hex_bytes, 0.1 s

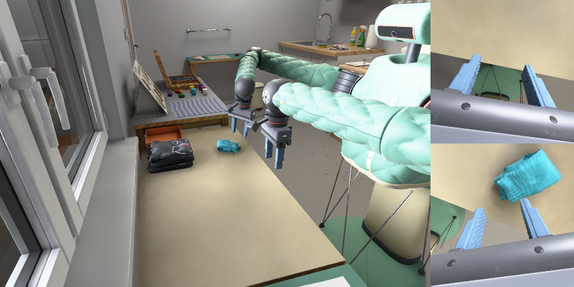R 91 476 1065, -9 99 6, -82 -11 56, 50. L 168 415 706, 0 100 0, -24 0 97, 60. Base. Camera 577, -2 45 89, 100 4 0

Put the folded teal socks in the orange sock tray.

80680183C7717FF7F286480080080080080080074F800800800
